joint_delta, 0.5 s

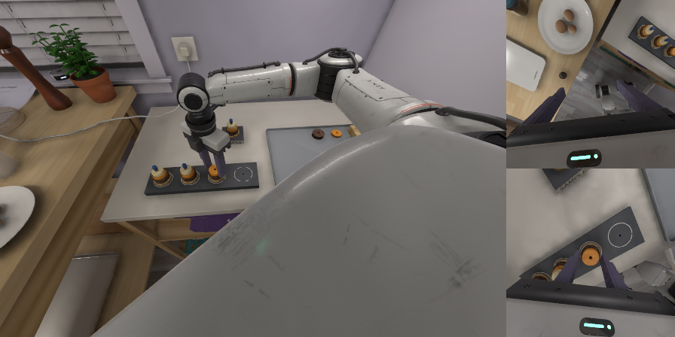R joints 79 42 -86 101 81 -88 136, 462 -187 61, 0 0 -100, -98 -22 0, 50. L joints 132 47 -110 99 119 -98 49, 428 241 317, 0 0 -100, 0 -100 0, 128. Torso joints 335. Base. Head -42 53. Camera 125 -50 516, 45 -40 -80, -67 -74 0

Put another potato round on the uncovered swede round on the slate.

R521554524553528468496500 L500499500500500500501500 B500500500 E501500
